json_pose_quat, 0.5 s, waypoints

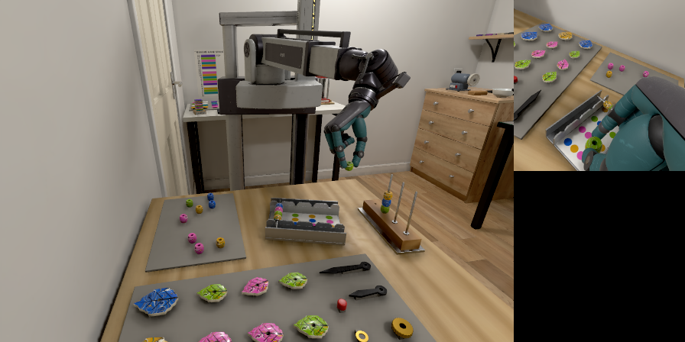R 690 173 149, 37 13 -92, 25 -97 -4, 0, tips 16 36 122, 16 63 122, 7 32 70, -8 29 65, -16 31 56. Camera 1247 -14 372, -92 -3 -40, -2 100 -2
{"arm": {"position": [0.690, 0.173, 0.149], "rotation": [0.044, -0.972, -0.121, -0.197], "gripper": 0.000, "thumb": [0.016, 0.036, 0.122], "index": [0.016, 0.063, 0.122], "middle": [0.007, 0.032, 0.070], "ring": [-0.008, 0.029, 0.065], "little": [-0.016, 0.031, 0.056]}}

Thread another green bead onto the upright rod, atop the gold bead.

{"arm": {"position": [0.689, 0.256, 0.157], "rotation": [0.018, -0.973, -0.071, -0.217], "thumb": [0.016, 0.047, 0.117], "index": [0.018, 0.051, 0.119], "ring": [-0.008, 0.029, 0.064], "little": [-0.016, 0.031, 0.057]}}
